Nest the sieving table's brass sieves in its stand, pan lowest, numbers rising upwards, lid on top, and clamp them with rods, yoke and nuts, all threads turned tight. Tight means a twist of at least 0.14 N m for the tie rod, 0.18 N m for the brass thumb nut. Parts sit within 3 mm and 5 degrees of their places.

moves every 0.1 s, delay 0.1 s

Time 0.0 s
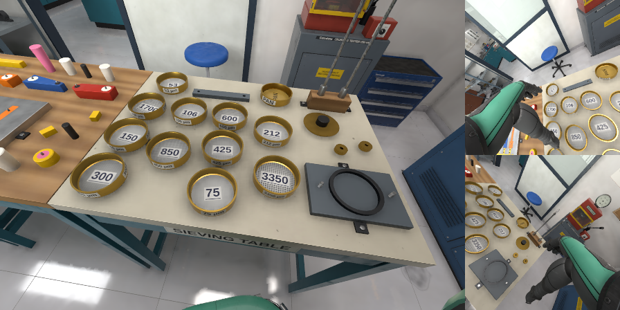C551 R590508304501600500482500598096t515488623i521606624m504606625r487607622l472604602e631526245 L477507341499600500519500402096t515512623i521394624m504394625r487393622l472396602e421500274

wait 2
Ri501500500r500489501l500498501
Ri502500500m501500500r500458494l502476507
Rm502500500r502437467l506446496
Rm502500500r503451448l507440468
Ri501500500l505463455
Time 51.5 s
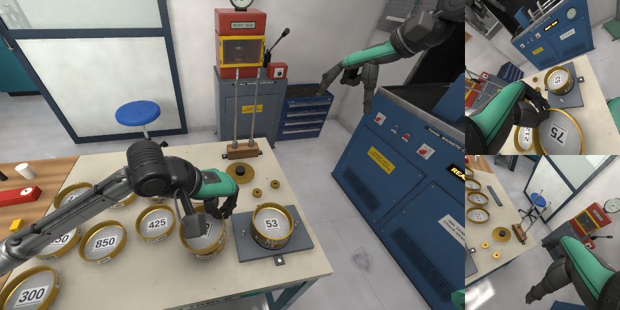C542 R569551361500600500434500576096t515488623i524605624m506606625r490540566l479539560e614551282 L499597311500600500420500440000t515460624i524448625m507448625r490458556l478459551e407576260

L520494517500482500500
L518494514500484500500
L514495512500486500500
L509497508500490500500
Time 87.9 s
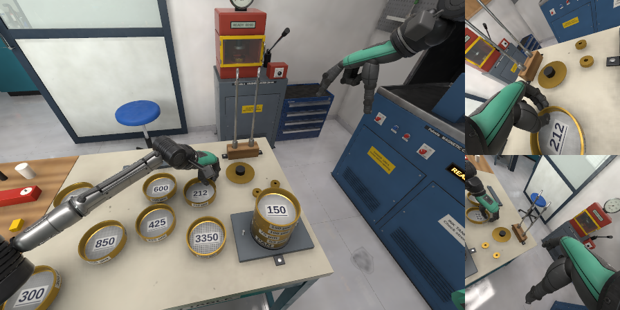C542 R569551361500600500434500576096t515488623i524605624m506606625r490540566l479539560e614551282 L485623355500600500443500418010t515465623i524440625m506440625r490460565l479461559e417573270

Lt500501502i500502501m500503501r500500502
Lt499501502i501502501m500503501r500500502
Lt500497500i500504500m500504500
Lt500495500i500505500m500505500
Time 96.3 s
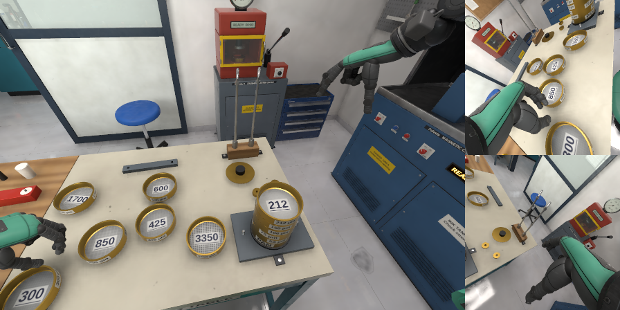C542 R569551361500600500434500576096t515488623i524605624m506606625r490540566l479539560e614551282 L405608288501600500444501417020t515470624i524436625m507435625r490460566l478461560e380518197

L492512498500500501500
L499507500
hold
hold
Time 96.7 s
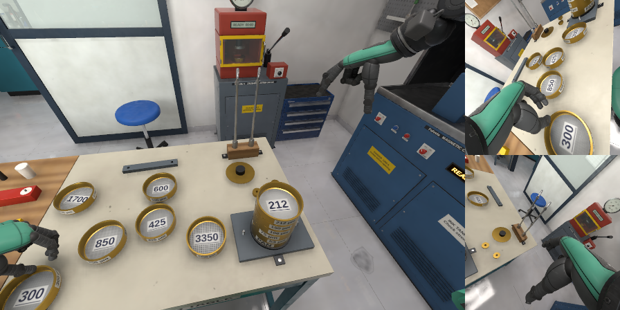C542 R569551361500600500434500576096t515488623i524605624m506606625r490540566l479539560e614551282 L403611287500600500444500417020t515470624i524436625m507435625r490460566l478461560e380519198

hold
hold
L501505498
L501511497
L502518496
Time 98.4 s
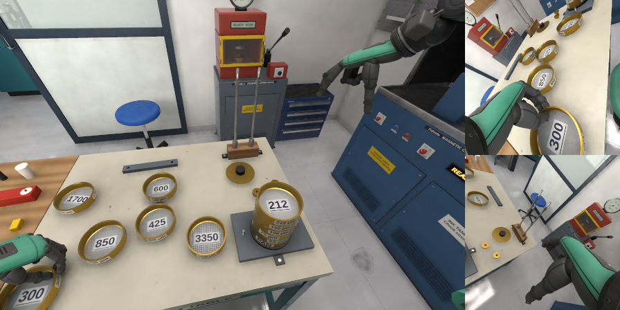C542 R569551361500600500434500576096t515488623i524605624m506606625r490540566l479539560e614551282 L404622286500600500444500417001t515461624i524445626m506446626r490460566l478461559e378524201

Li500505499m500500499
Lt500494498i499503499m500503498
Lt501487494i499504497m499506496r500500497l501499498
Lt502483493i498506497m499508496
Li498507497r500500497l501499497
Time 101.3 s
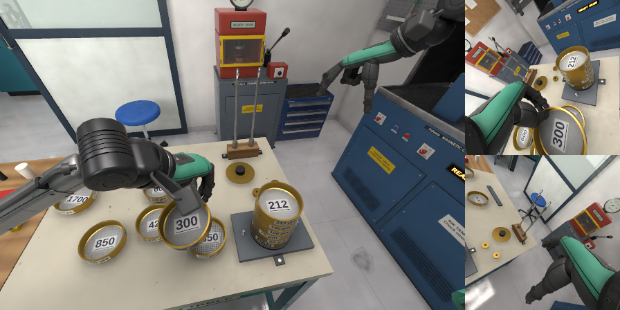C542 R569551361500600500434500576096t515488623i524605624m506606625r490540566l479539560e614551282 L490583311500600500444500417000t515459624i523447625m506448625r490458556l478458551e402568263

L552486514
L552486514
L551486514
L551487514
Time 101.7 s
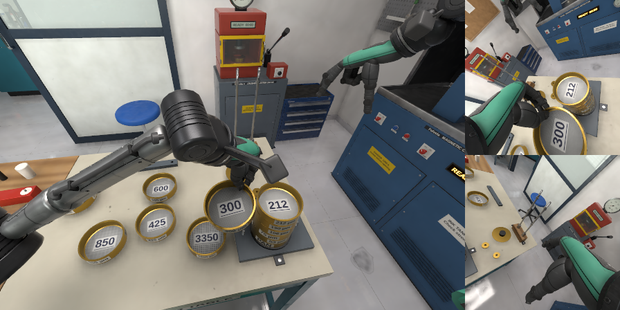C542 R569551361500600500434500576096t515488623i524605624m506606625r490540566l479539560e614551282 L514577318500600500444500417000t515460624i523447625m506448625r490458556l478458551e428564281

L549487513
L543489511e539483513
L535492510e527480510
L521499506e513485506
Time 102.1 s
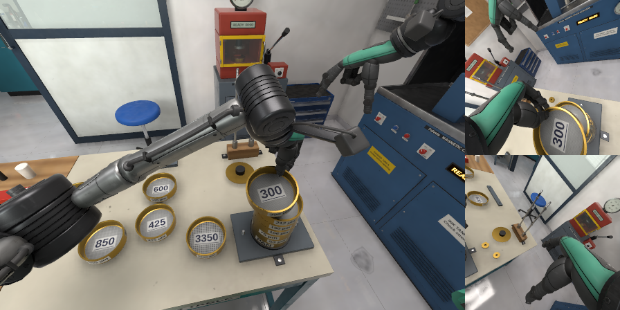C542 R569551361500600500434500576096t515488623i524605624m506606625r490540566l479539560e614551282 L534573324499600500444500417000t515460624i523447625m506448625r490458556l478458551e445557287

L508505503e502492502
L501505501e497498501
hold
hold
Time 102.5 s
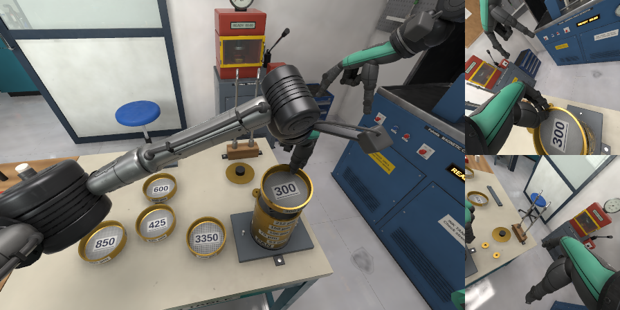C542 R569551361500600500434500576096t515488623i524605624m506606625r490540566l479539560e614551282 L538574325500600501444501417000t515460624i523447625m506448625r490458556l478458551e445555288

Lt500483493m500506498r500499500
hold
hold
L499504500
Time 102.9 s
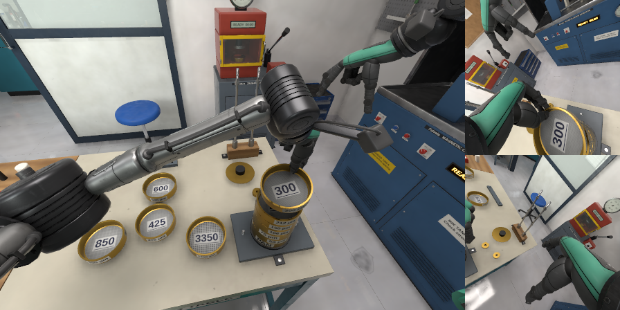C542 R569551361500600500434500576096t515488623i524605624m506606625r490540566l479539560e614551282 L538574325500600501444501417000t515459624i523447625m507447625r490457556l478458551e445555288

L498508501
L498510501
L498510500
L499510500
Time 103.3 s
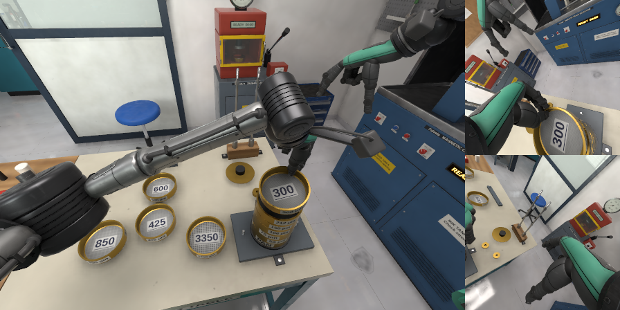C542 R569551361500600500434500576096t515488623i524605624m506606625r490540566l479539560e614551282 L537577325500600501444501417000t515459624i523447625m507447625r490457556l478458551e444556287

L499510500
L499510499
L498510498t501483493i499506498m499507496
L499509498499500500500
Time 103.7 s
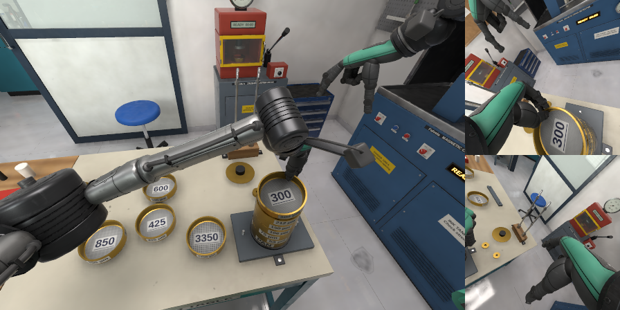C542 R569551361500600500434500576096t515488623i524605624m506606625r490540566l479539560e614551282 L537581325500600501444501417000t515459624i523447625m507447625r490457556l478458551e443559286

L500508499
L501507501
L501507502
L501507502
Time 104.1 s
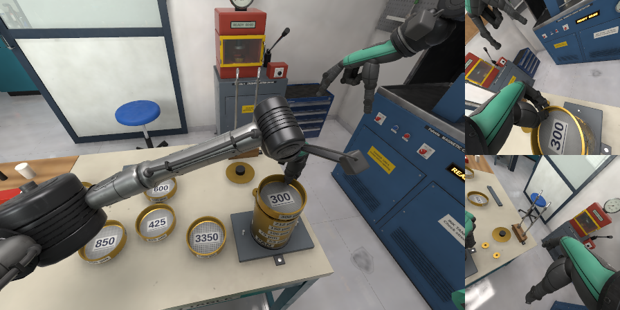C542 R569551361500600500434500576096t515488623i524605624m506606625r490540566l479539560e614551282 L537584325501600501444501417000t515458624i523446625m506447625r490457556l478458551e443560286

hold
hold
L499505500
L499504500t501486495i499508497
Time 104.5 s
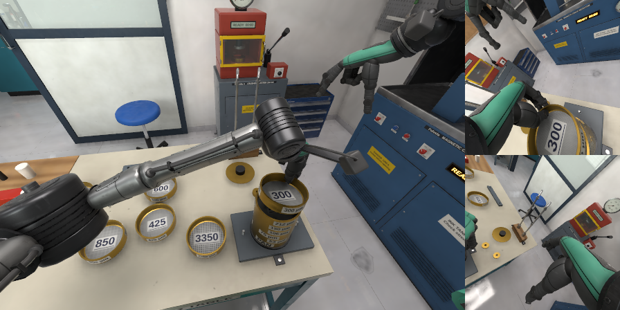C542 R569551361500600500434500576096t515488623i524605624m506606625r490540566l479539560e614551282 L537585326501600501444501417000t515457623i523446626m506447625r490457556l478458551e443560286

L499500500
L499494500
L499485500
L500478500
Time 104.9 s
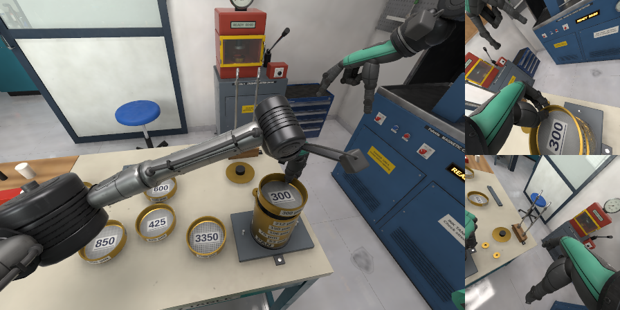C542 R569551361500600500434500576096t515488623i524605624m506606625r490540566l479539560e614551282 L537584326500600500444500417000t515458624i524446626m506446625r490457556l478458551e443560286

L500479499
L500485499
L500491500
hold
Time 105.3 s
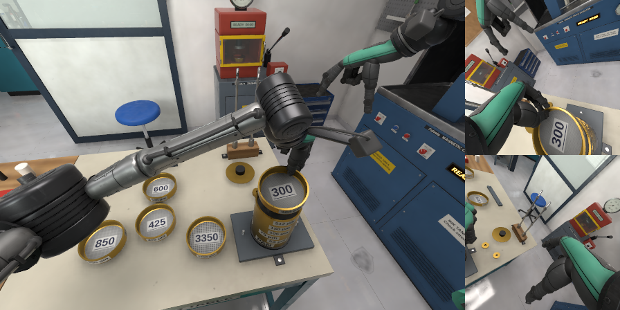C542 R569551361500600500434500576096t515488623i524605624m506606625r490540566l479539560e614551282 L537576326500600500444500417000t515459624i524446625m506447625r490457556l478458551e444557287

hold
L500500499
hold
hold
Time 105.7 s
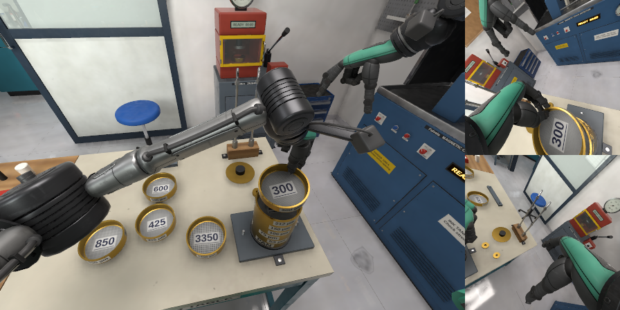C542 R569551361500600500434500576096t515488623i524605624m506606625r490540566l479539560e614551282 L537575326500600500444500417000t515459624i524446625m506447625r490457556l478458551e445556287

hold
L500502500
L501505499
L501507499
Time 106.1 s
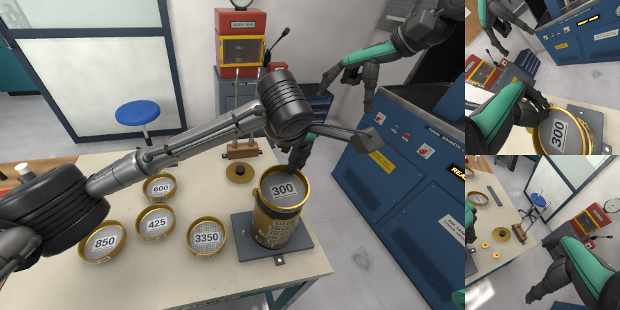C542 R569551361500600500434500576096t515488623i524605624m506606625r490540566l479539560e614551282 L537576326500600500444500417000t515459624i524446625m506447625r490457556l478458551e445556287

L501507499
L501508499t502484493
L500509499
L499510499
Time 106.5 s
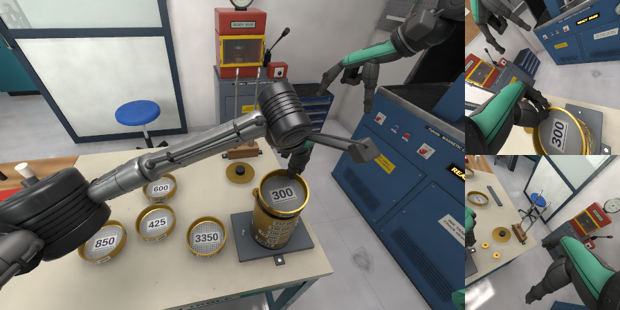C542 R569551361500600500434500576096t515488623i524605624m506606625r490540566l479539560e614551282 L538580325500600500444500417000t515459624i524446625m506447625r490457556l478458551e445558287

L498510498
L499509499e496501499
L500508500
L501507502
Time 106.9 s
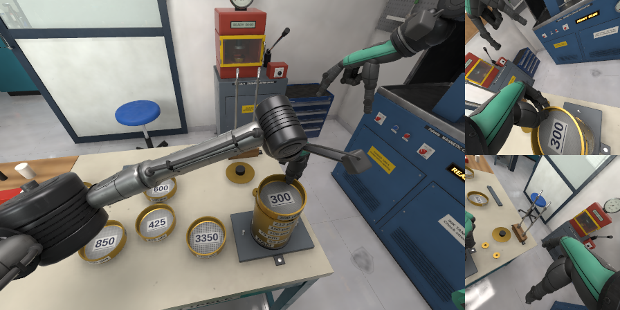C542 R569551361500600500434500576096t515488623i524605624m506606625r490540566l479539560e614551282 L537584325500600500444500417000t515458623i524446625m506447625r490457556l478458551e443560286

L501507503
hold
L500506501
Lt501486495i497509497
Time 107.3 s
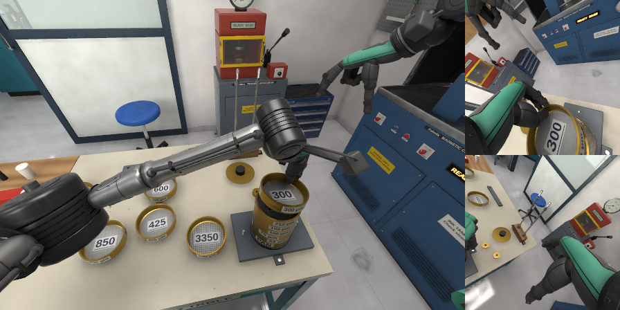C542 R569551362500600500434500576096t515488623i524605624m506606625r490540566l479539560e614551283 L538585326501600501444501417000t516457623i524446626m506446625r490457556l478458551e444560286

hold
L500504500
L500500500
L499495500
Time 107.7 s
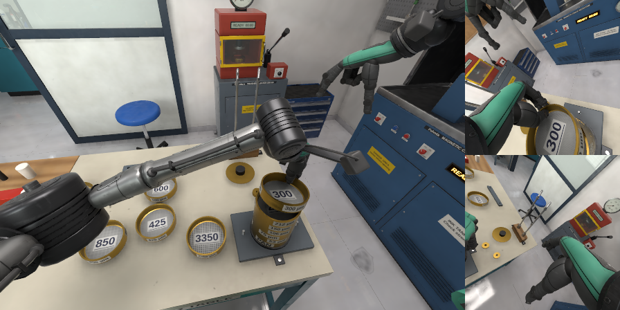C542 R569551361500600500434500576096t515488623i524605624m506606625r490540566l479539560e614551283 L538585326501600500444501417000t515457623i523446626m506446625r490457556l478458551e444560286

L499485500
L500477499
L501478499
L500485499
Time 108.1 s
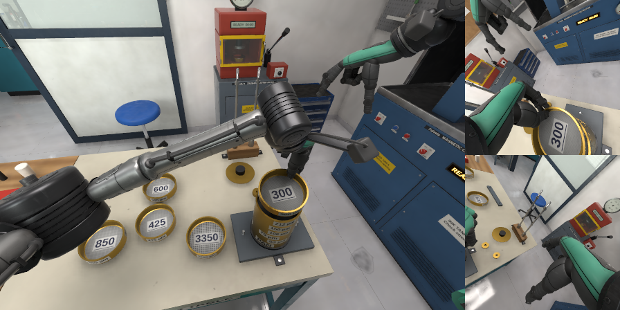C542 R569551361500600500434500576096t515488623i524605624m506606625r490540566l479539560e614551282 L538578326500600500444500417000t515459624i523447626m506447625r490457556l478458551e444558287

L500492500
hold
hold
hold
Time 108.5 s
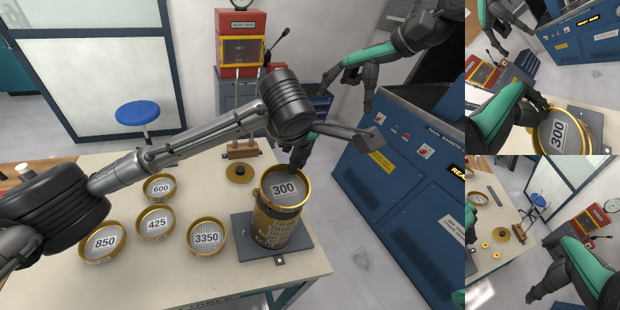C542 R569551361500600500434500576096t515488623i524605624m506606625r490540566l479539560e614551282 L538576326500600500444500417000t515459624i523447626m506447625r490457556l478458551e445556288

hold
L500503499
L500506498
L500507498
L501507498
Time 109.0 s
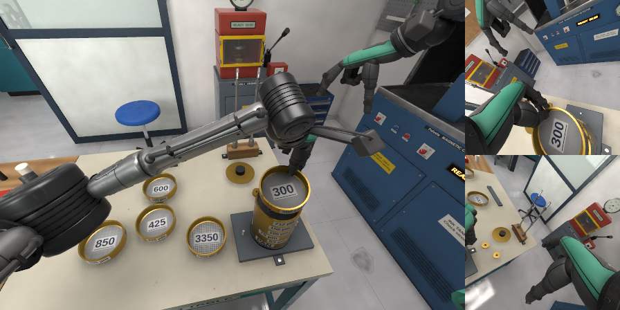C542 R569551361500600500434500576096t515488623i524605624m506606625r490540566l479539560e614551282 L538577326500600500444500417000t515459624i523447626m506447625r490457556l478458551e445557287

L501508499
L500509500
L499510499
L498510498
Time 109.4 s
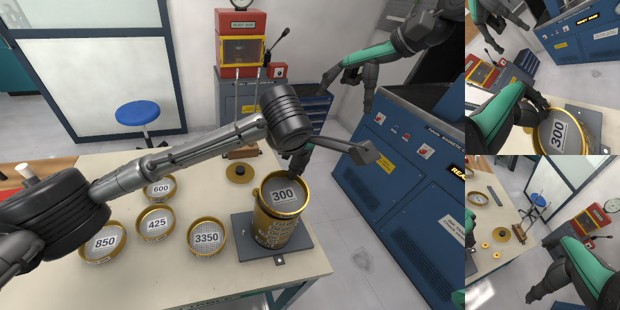C542 R569551361500600500434500576096t515488623i524605624m506606625r490540566l479539560e614551282 L538581325500600500444500417000t515459624i523447626m506447625r490457556l478458551e445558287

L498509498
L499507499
L501506501
L502507503
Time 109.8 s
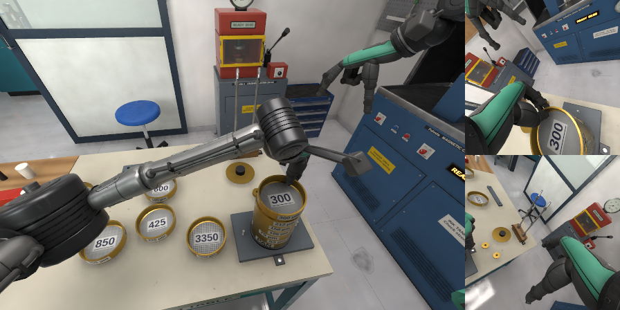C542 R569551361500600500434500576096t515488623i524605624m506606625r490540566l479539560e614551282 L538584325501600500444501417000t515458624i523447626m506447625r490457556l478458551e444560286

L501507503
hold
hold
L499501500
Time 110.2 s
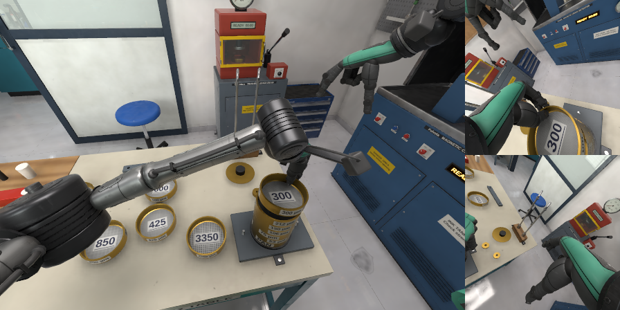C542 R569551362500600500434500576096t515488623i524605624m506606625r490540566l479539560e614551283 L538585326501600501444501417000t515458624i523447626m506447625r490457556l478458551e444561286

L499495500
L500486500
L500478500e502487505
L500478499t503484493m499507497e500484505
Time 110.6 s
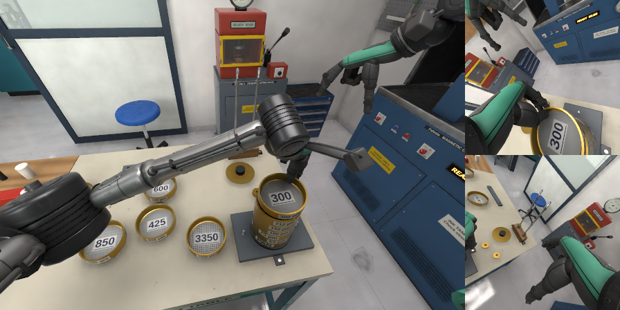C542 R569551361500600500434500576096t515488623i524605624m506606625r490540566l479539560e614551282 L538581326500600500444500417000t515459624i523447626m506447625r490457556l478458551e445558287

L500484499e499486504
Le500491502
L500498500
hold
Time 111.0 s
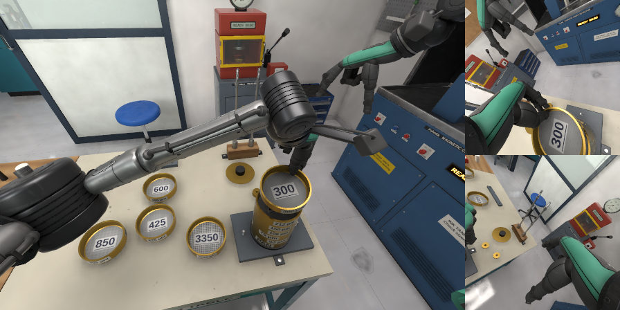C542 R569551362500600500434500576096t515488623i524605624m506606625r490540566l479539560e614551282 L538576326500600500444500417000t515459624i523447626m506447625r490457556l478458551e444554288

hold
hold
L500502500
L500505500t502483493m500506498
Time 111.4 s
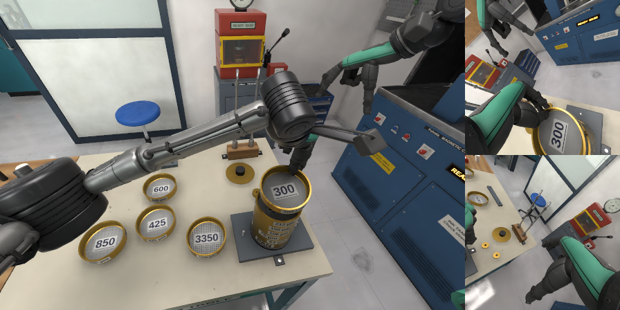C542 R569551362500600500434500576096t515488623i524605624m506606625r490540566l479539560e614551282 L538576326500600500444500417000t515459624i523447626m506447625r490457556l478458551e444554288

L500507500
L500507500
L500508500
L500509500
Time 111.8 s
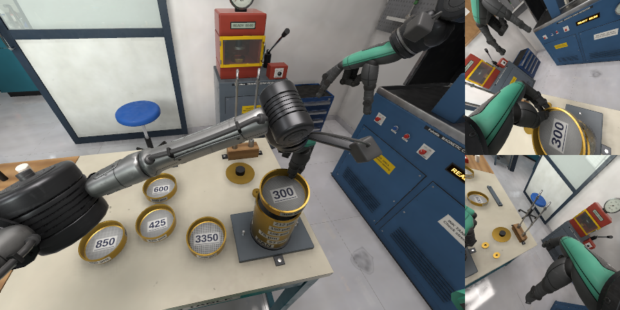C542 R569551362500600500434500576096t515488623i524605624m506606625r490540566l479539560e614551282 L538580326500600500444500417000t515459624i523447626m506447626r490457556l478458551e444556287

L499510499
L498510498
L499508498
L500507500
